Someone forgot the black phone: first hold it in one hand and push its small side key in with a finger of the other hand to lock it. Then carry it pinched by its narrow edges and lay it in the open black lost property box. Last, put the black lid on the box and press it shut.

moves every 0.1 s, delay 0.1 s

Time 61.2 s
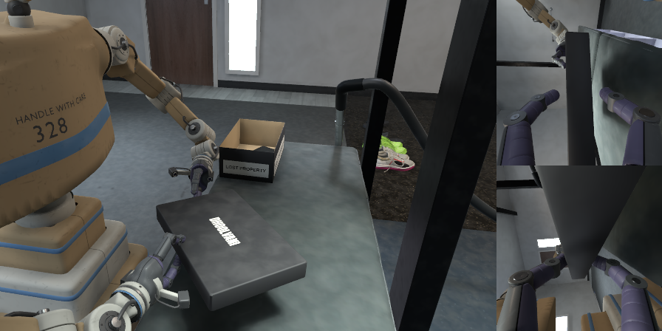C526 R469621400531510594488599493028t500479645i500523646e414576303 L470622448499510401491599510054t500536646i500465647e432585551

L500500498
hold
hold
hold
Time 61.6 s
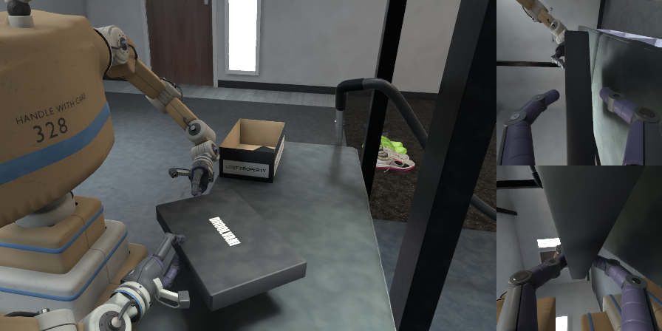C526 R469621400531510594488599493028t500479645i500523646e414576303 L470623447499510401491599510054t500536646i500465647e433586551

Lt500495500i500505500
hold
Lt500494500i500505500
Lt500494500i500505500
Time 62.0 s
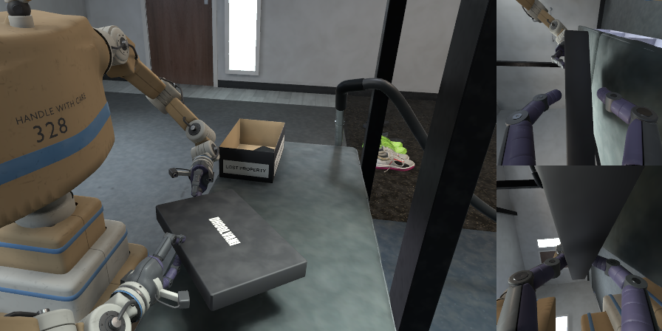C526 R469621400531510594488599493028t500479645i500523646e414576303 L470623447499510401491599510046t500531646i500469647e433586551

Lt500494500i500505500
Lt500494500i500505500
Lt500494500i500505500
Lt500494500i500505500
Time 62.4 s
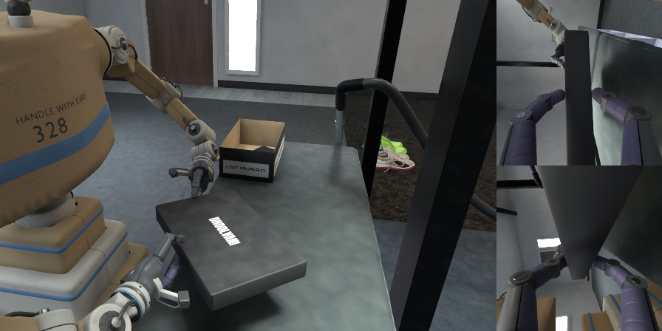C526 R469621400531510594488599493028t500479645i500523646e414576303 L470623447499510401491599510034t500524646i500474647e433586551

Lt500495498i500507498
Lt500487495i500520493
Lt500480491i500531486
Lt500478490i500534485
Lt500478490
hold
Lt500478491
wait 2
Rt500511496i500483495
Rt500501500i500499500
Rt500498500i500502500
Rt500496500i500503500
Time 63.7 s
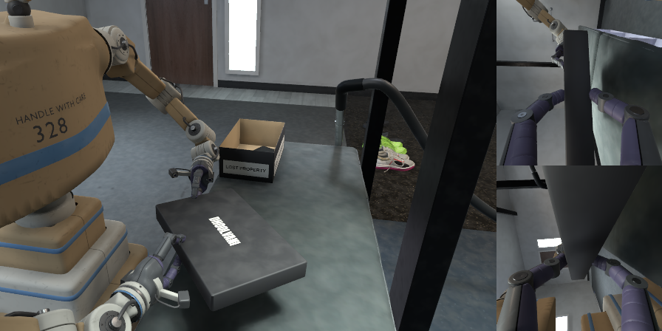C526 R469621400531510594488599493031t500478646i500525646e414576303 L470623447499510401491599510029t500521645i500476646e433586551

Rt500488500i500509500
Rt500488500i500511500
Ri500511500
Rt500497500i500504500
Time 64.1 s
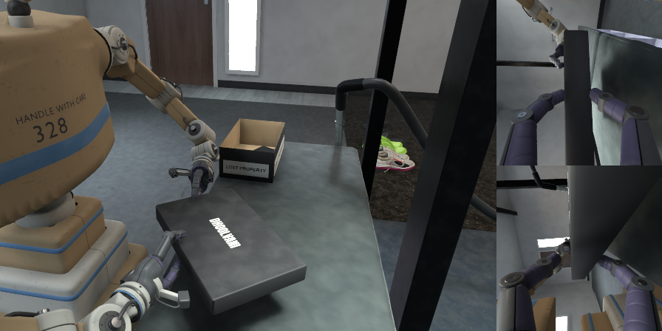C526 R469621400531510594488599493052t500466646i500535646e414576303 L470623447499510401491599510028t500521645i500476646e433586551

Ri500499500
hold
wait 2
R497498499
R493498497
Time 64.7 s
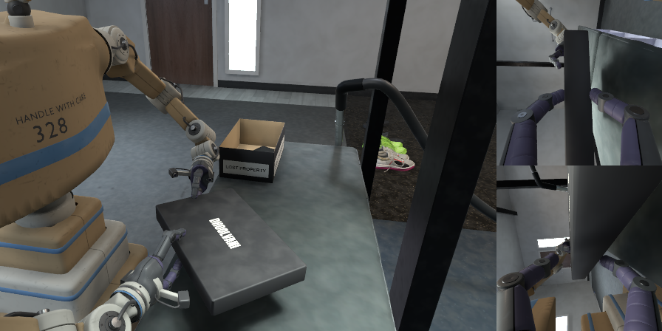C526 R469621400531510594488599493054t500465646i500536646e414576303 L470623447499511401491599511028t500521645i500476646e433586551

R488499494
R483499491
R482498490
R486498492
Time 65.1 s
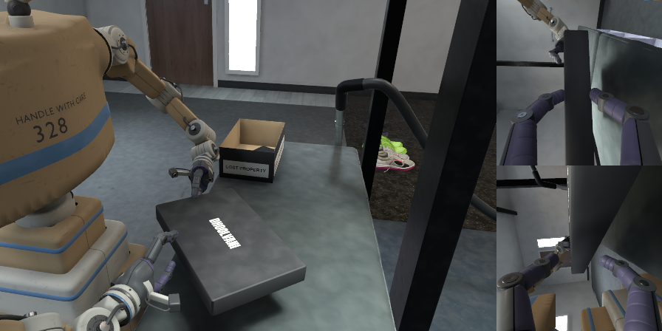C526 R464621397531510594488599493054t500465646i500535646e411574301 L470623447499511401491599511028t500521645i500476646e433586551

R490498495
hold
hold
hold
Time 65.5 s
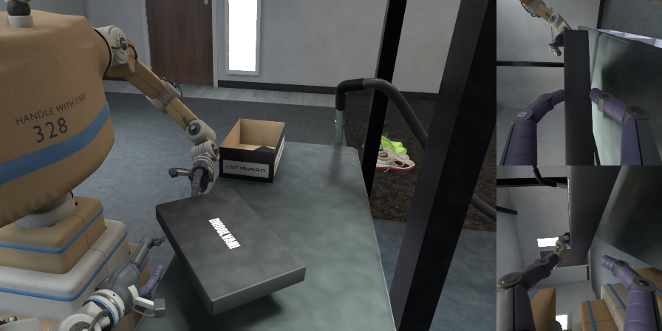C526 R460621395531510594488599493054t500465646i500535646e407573299 L470623447499511401491599511028t500521645i500476646e433586551

L500498504499496500500
L502497509499492499500
L503495516500488499500e483490514
L505494521500484499500
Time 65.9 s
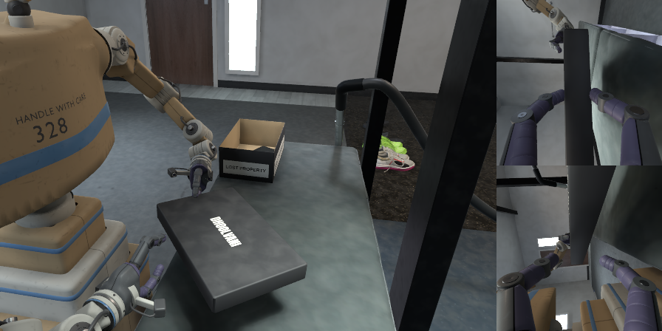C526 R460621395531510594488599493054t500465646i500535646e408573299 L471623449505510401491599510028t500521645i500476646e430585553

L506494524500481499500
L506494524500480499500
L506493524500480499500
L507494524500480499500
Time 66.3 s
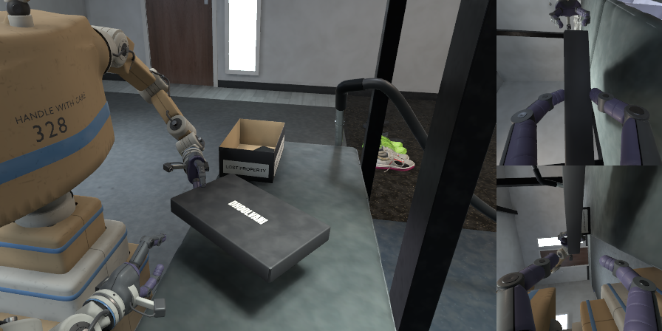C526 R460621395531510594488599493054t500465646i500535646e408573299 L474621459530511405489599508028t500521645i500476646e420579560

L507494524500480498500
L506494523500480498500
L506494524500480499500
L507494523500480499500
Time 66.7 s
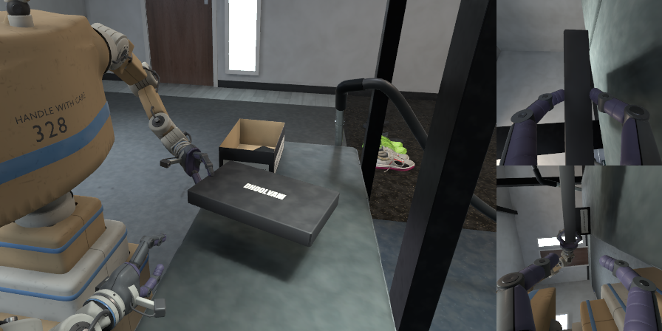C526 R460621395531510594488599493054t500465646i500535646e408573299 L478618469555511418488599506028t500521645i500476646e411575563

L507494523500480498500
L507494523500480498500
L507494523501479499500
L507493522501479499500
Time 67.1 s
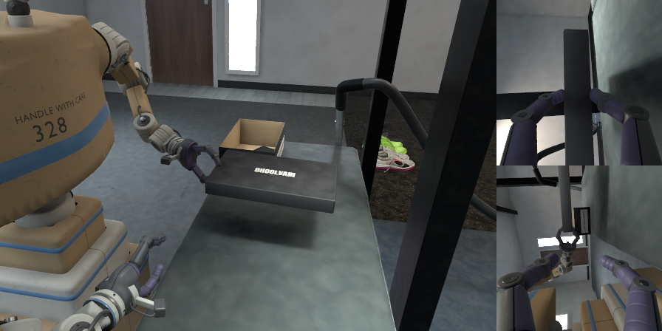C526 R460621395531510594488599493054t500465646i500535646e408573299 L482616480577511437488599503028t500521645i500476646e403575562

L507494522500480498500
L507495522500480498500e482517486
L507496522501480499500e483519483
L508497522501481499500
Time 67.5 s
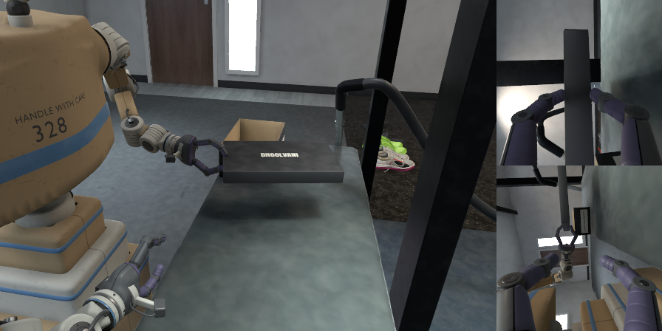C526 R460621395531510594488599493054t500465646i500535646e408573299 L485614491592511462489599501028t500521645i500476646e394581558

L508498523500480498500
L508499523500480498500
L508499522501480499500
L508499522501480499500
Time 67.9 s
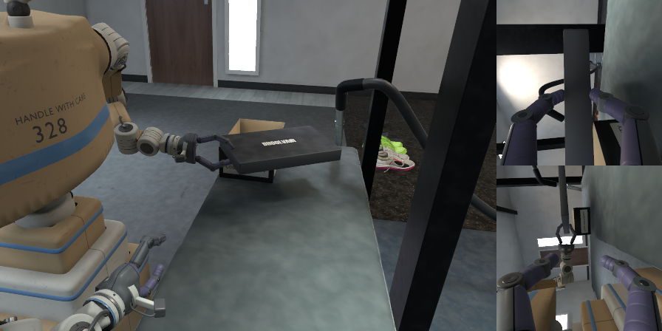C526 R460621395531510594488599493054t500465646i500535646e408573299 L489614501599509490490600498028t500521645i500476646e387589548

L509499523501480499500
L509499523501480499500
L509499522500480499500
L508499522500480499500
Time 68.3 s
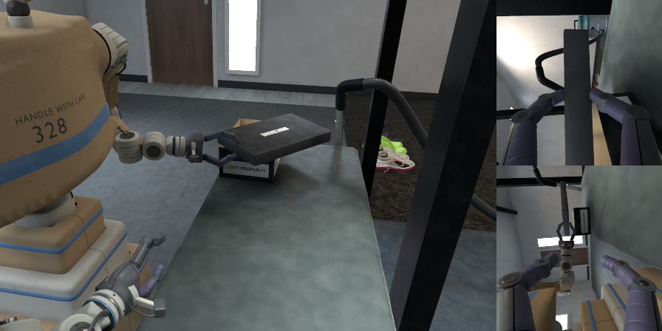C526 R460621395531510594488599493054t500465646i500535646e408573299 L493614512598508519492600497028t500521645i500476646e385599534

L509498523501480499500
L509499524501480499500
L509499524501480499500e518515460
L509499524501480499500t500479491i500534484e521513457
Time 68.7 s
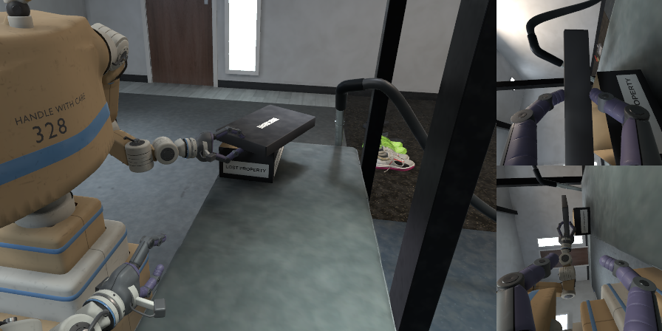C526 R460621395531510594488599493054t500465646i500535646e408573299 L497614522589507546494600496028t500521645i500476646e390608518

L509498523501481498500e524511457
L509499522501482499500e526508460
L507499517500486499500e523504469
L504499511500490500500e517501478
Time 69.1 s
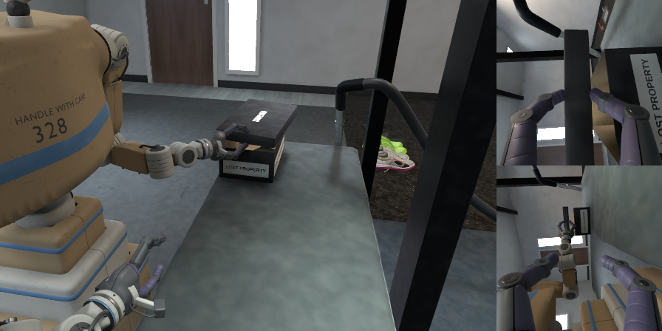C526 R460621395531510594488599493054t500465646i500535646e408573299 L500614532572505569497600496028t500521645i500476646e400612501

L501499506500495500500
hold
hold
hold
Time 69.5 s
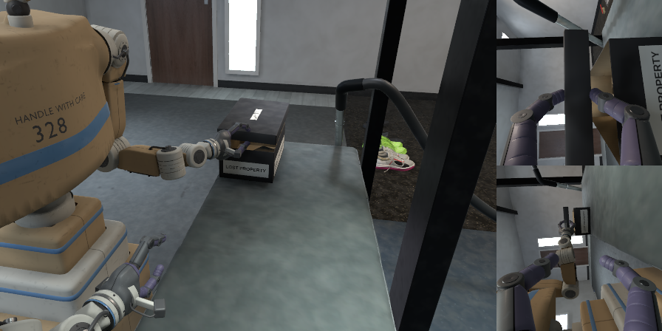C526 R460621395531510594488599493054t500465646i500535646e408573299 L501614535566505575497600496028t500521645i500476646e404613496

hold
L500504499501499501500
L500510497501499503500
L500513496501499504500
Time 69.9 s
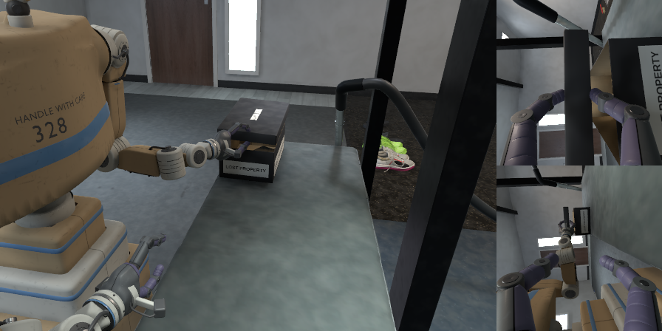C526 R460621395531510594488599493054t500465646i500535646e408573299 L501615535565505575497600496028t500521645i500476646e404613495

L500514498501499503500
L500514499
L499513500
L497508501
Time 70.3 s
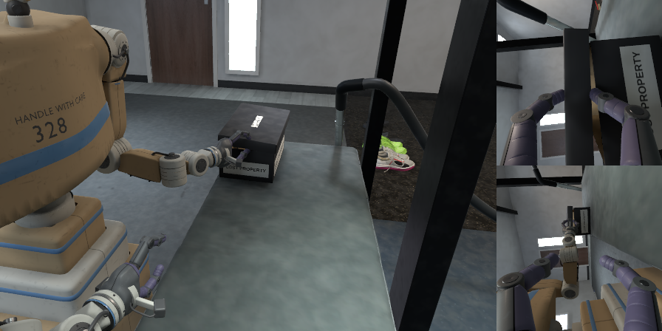C526 R460621395531510594488599493054t500465646i500535646e408573299 L502621534564507576493600497028t500521645i500476646e405613493

L495503502
L495501502499500499500
L497502502499500497500
L498504502499500496500
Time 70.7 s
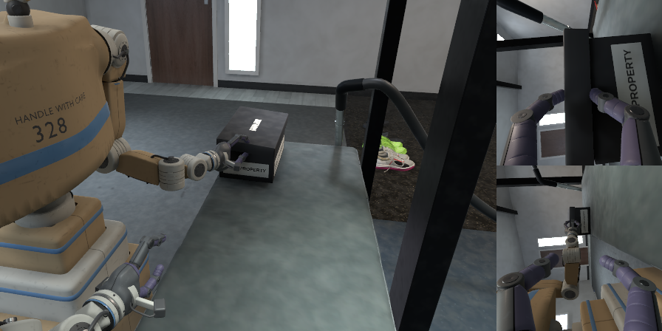C526 R460621395531510594488599493054t500465646i500535646e408573299 L500624534564507576493600497028t500521645i500476646e404613493

L499505502500500496500
L500505503500500497500
L500505503500500498500
L500505503501500499500
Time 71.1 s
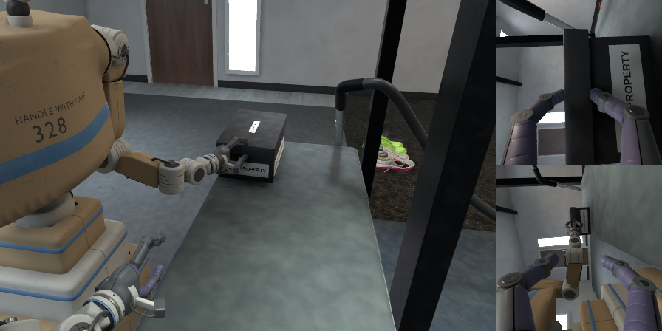C526 R460621395531510594488599493054t500465646i500535646e408573299 L500626535565504576498600496028t500521645i500476646e404613493

L500506503502500499500
L500505503
L499503502501500500500
L499501501
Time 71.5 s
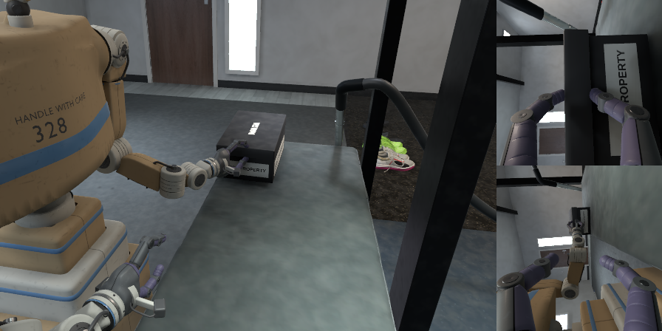C526 R460621395531510594488599493054t500465646i500535646e408573299 L500629536565502576500600498028t500521645i500476646e405613494

hold
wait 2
L500500501t500484494i500527489
L500501501t500495499i500510498
L499501500t500501500i500499500
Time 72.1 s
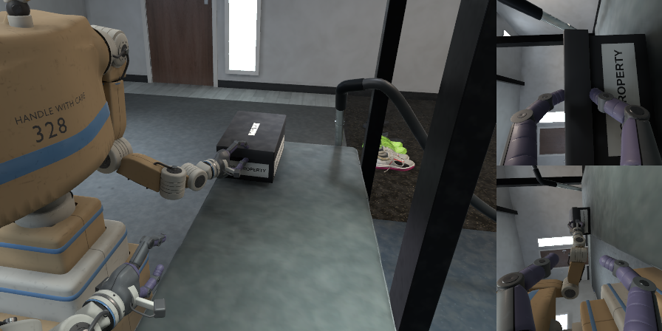C526 R460621395531510594488599493054t500465646i500535646e408573299 L500630536565502576499600498029t500521645i500476646e405613493

L499502500t500503500i500497500
L499502501t500504500i500495500
L500501501t500513500i500489500
L500501501t500513500i500491500
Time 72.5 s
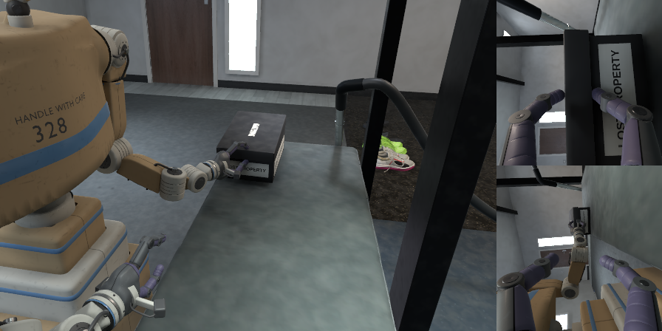C526 R460621395531510594488599493054t500465646i500535646e408573299 L500631536565502576499600498038t500526646i500472646e405613493

L499501501t500508500i500495500
Lt500502500
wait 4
L500500501
hold
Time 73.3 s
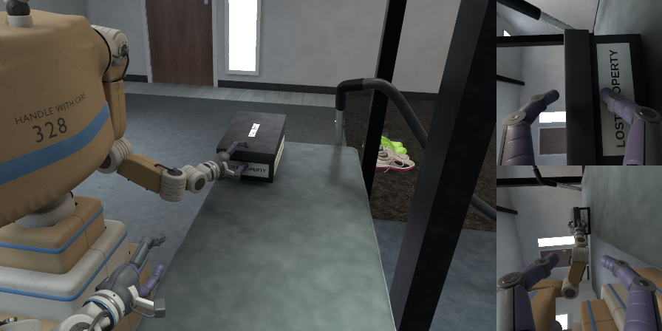C526 R460621395531510594488599493054t500465646i500535646e408573299 L500631536565502576499600498055t500536646i500465647e406613493

L500499501
hold
hold
L498499496
L497499492
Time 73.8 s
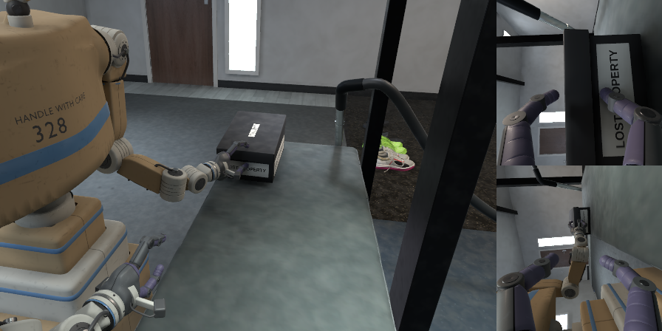C526 R460621395531510594488599493054t500465646i500535646e408573299 L500632536565502576499600498054t500536646i500465647e406613493

L497499487
L496500486499500501500
L496503488495500505500
L495507492490499508500
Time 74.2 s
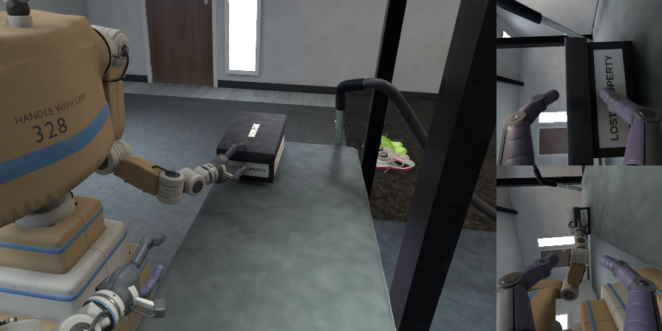C526 R460621395531510594488599493054t500465646i500535646e408573299 L499632531565504576498600497054t500536646i500465647e405612490

L495509494487499511500
L495509495486500512500
L495509496486500512500
L496510497486500512500
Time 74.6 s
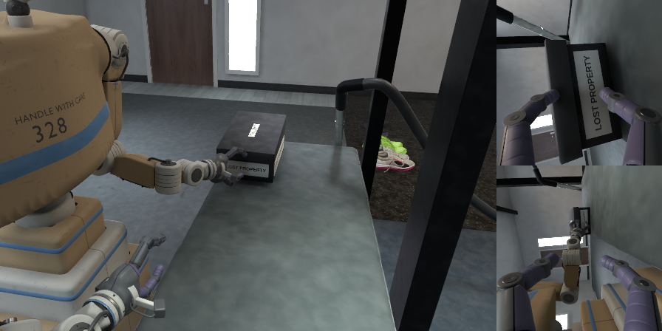C526 R460621395531510594488599493054t500465646i500535646e408573299 L497637528561528574482596478054t500536646i500465647e403612487

L498507501489500509500
L500504506494499505500
L501502510497499502500
L501500511499500501500
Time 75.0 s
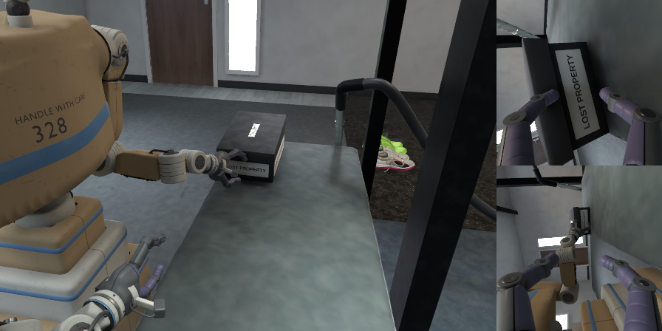C526 R460621395531510594488599493054t500465646i500535646e408573299 L497640528557544569472590466054t500536646i500465647e404612486

L501497511
L501496509
L501494507
L500493505
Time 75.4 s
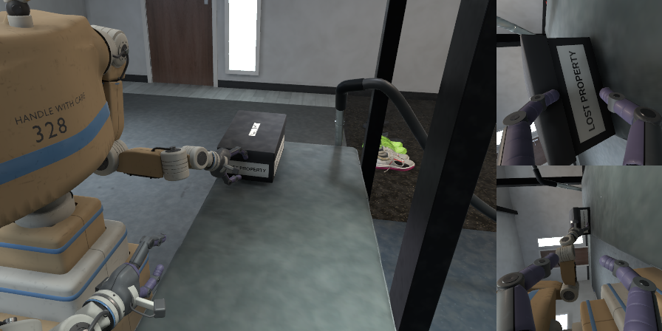C526 R460621395531510594488599493054t500465646i500535646e408573299 L497640532557545569471589465054t500536646i500465647e405612488

L500492504
L500493504
L500494503
Li500497500
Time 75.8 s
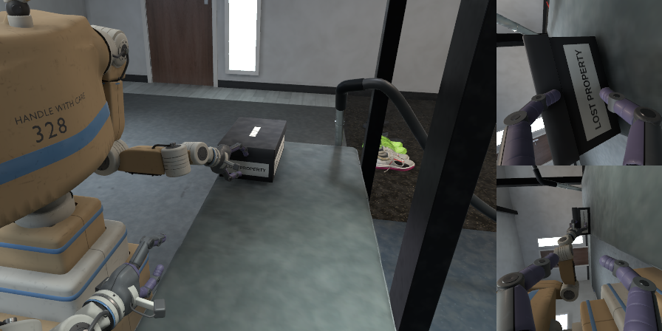C526 R460621395531510594488599493054t500465646i500535646e408573299 L497637533557545569471589465053t500536646i500467646e405612489

L499499498e502501502
L499500495
L498500491i500499500
L496498486
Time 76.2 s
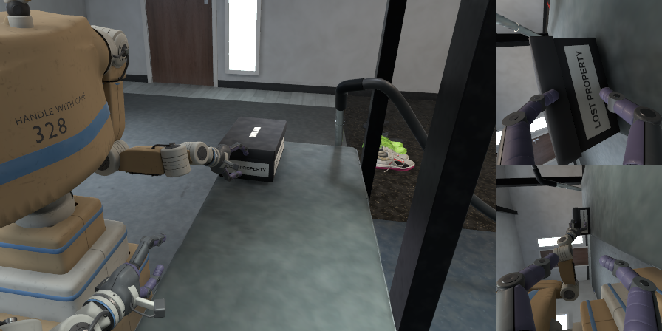C526 R460621395531510594488599493054t500465646i500535646e408573299 L497637532557545569471589465055t500536646i500464646e405612489

L495496484i500501500e501499493
L496494484e503499497
L498495490e504500499
hold
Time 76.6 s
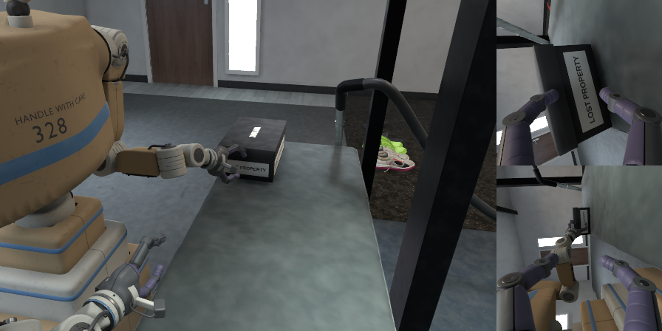C526 R460621395531510594488599493054t500465646i500535646e408573299 L496635525557545569471589465055t500536646i500465646e405612487

hold
hold
L503495502500502501500e501499498
L508490503500506502500e503500499
L516482505501510504500e507501502
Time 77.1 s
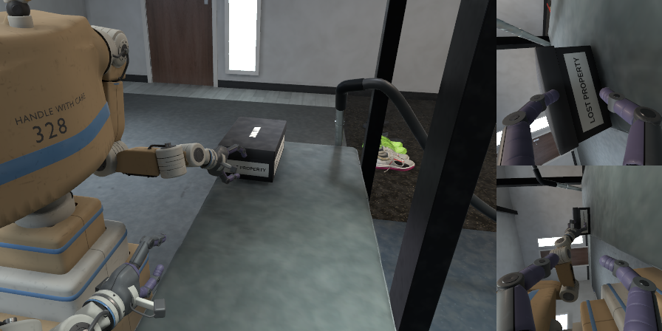C526 R460621395531510594488599493054t500465646i500535646e408573299 L496634525557545568470589466054t500536646i500465646e406612486

L522476507502514506500
L526471508502517507500e520501510
L526470509502517507500e524500505
L523470513504516507500e528499506
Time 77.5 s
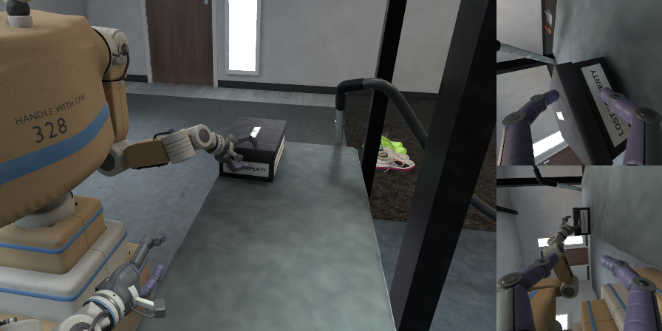C526 R460621395531510594488599493054t500465646i500535646e408573299 L505625527565549557457587474054t500536646i500465646e411612489

L518471518506515507500e530498511
L509473528509512508500e527497508
L501475537512509508500e523497511
L495477542515507508500e519497514
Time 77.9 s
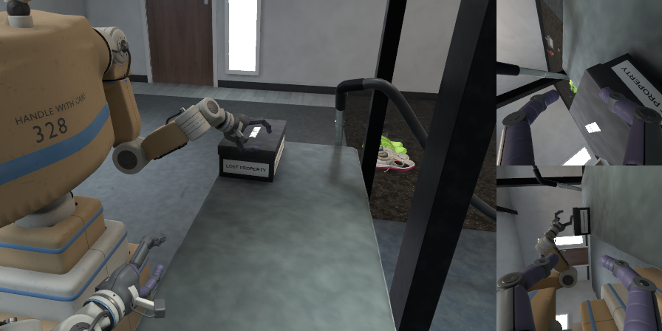C526 R460621395531510594488599493054t500465646i500535646e408573299 L513614535571552547444583492054t500536646i500465646e423611492

L493478545516506508500e516498517
L492478546517506508500e511498525
L492480544516507509500e503498535
L493485537513508509500e495497539
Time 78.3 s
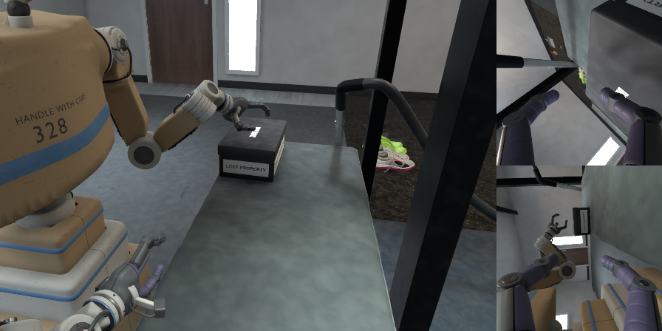C526 R460621395531510594488599493054t500465646i500535646e408573299 L511604553570550552435574517054t500536646i500465646e429611500

L495490530510509510500e494498529
L497498521507510512500e501498510
L498504513504511514500e511497496
L498506509503512514500e516495496
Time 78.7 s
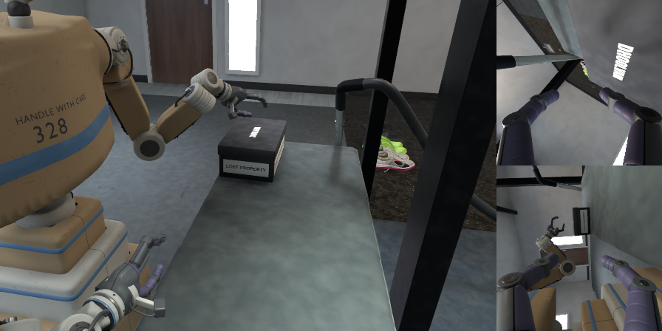C526 R460621395531510594488599493054t500465646i500535646e408573299 L509601567568553550428559536054t500536646i500465646e428610512

L499507508503513514500e517495503
L499507509503513514500e515494511
L499507509502512514500e513492515
L499506509502512514500
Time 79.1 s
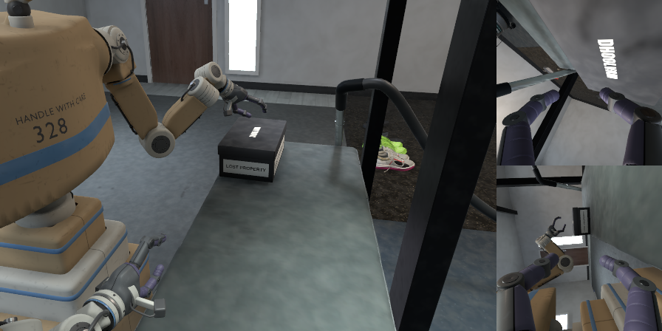C526 R460621395531510594488599493054t500465646i500535646e408573299 L509605570565565540426542552054t500536646i500465646e434608512

L500507509502513515500
L500507509502513515500
L500506508503512514500
L499506508503512514500
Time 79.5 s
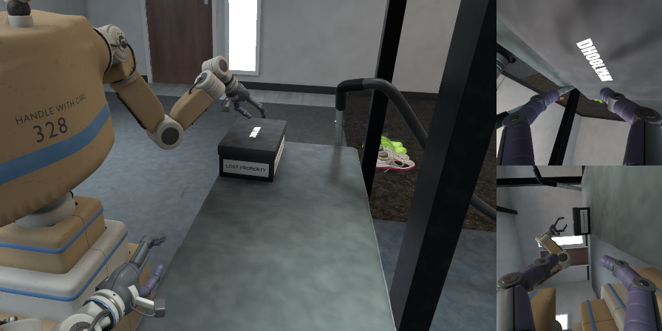C526 R460621395531510594488599493054t500465646i500535646e408573299 L509608574556577531430524567054t500536646i500465646e439604519

L499506508502512514500
L500506508502512514500
L500506507502511512500
L499504506502508509500
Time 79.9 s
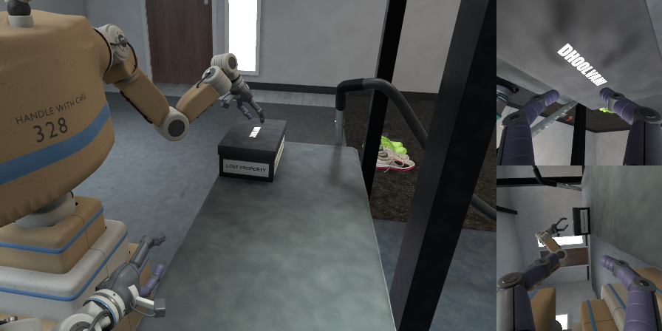C526 R460621395531510594488599493054t500465646i500535646e408573299 L508612577543586525439507579054t500536646i500465646e442599526

L499502503501505506500
L499500501501503503500
hold
L499498500500500500500
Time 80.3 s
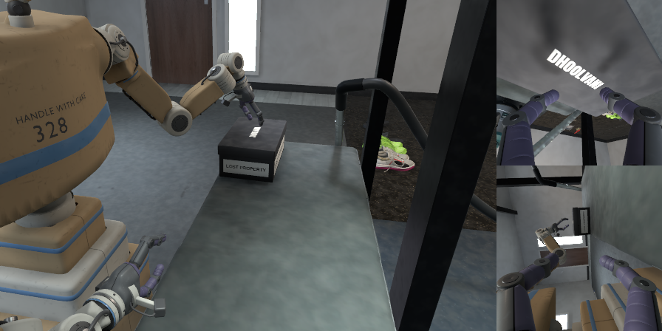C526 R460621395531510594488599493054t500465646i500535646e408573299 L508614578536590523447500585054t500536646i500465646e444597529

L500498500
hold
L499500499
L499509499
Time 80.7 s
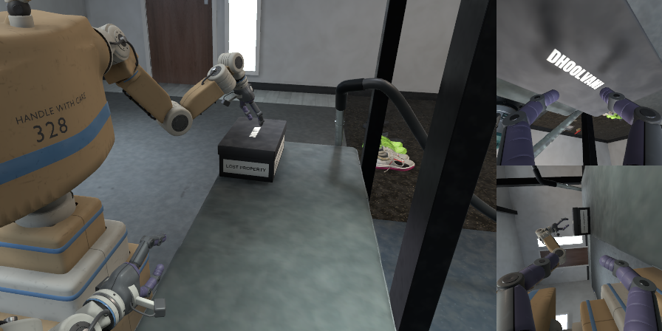C526 R460621395531510594488599493054t500465646i500535646e408573299 L508614579536590523447500585054t500536646i500465646e444597529

L499518498
L500519498
L500515499
L500511500
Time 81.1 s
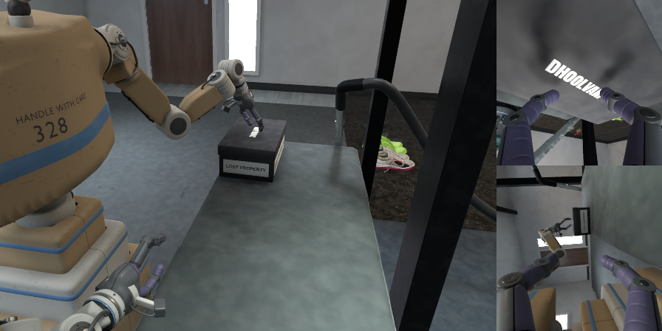C526 R460621395531510594488599493054t500465646i500535646e408573299 L509620578536590523447500585054t500536646i500465646e443599526

L500509501
L500509501i500500501
L500511501
L500511501
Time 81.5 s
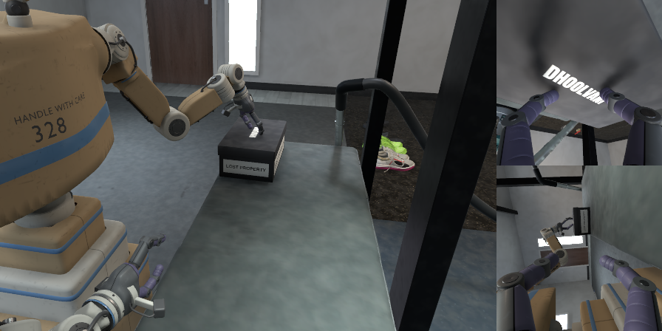C526 R460621394531510594488599493054t500465646i500535646e408573299 L509623578537590524447500585055t500536646i500465646e442600525

hold
hold
L500505501i500500502
L500497501t500500501
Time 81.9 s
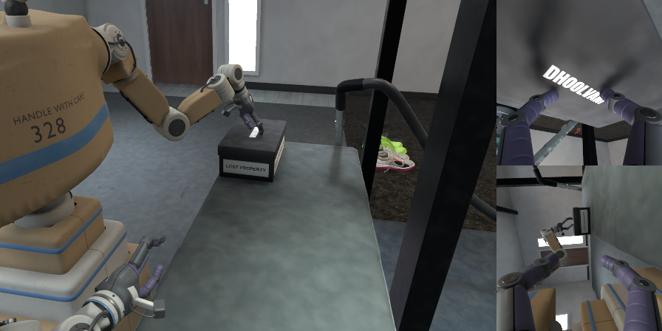C526 R460621394531510594488599493054t500465646i500535646e408573299 L509623578537590524447500585055t500536646i500465646e443600524

L500482500
L499467500
L497459499
L497461499
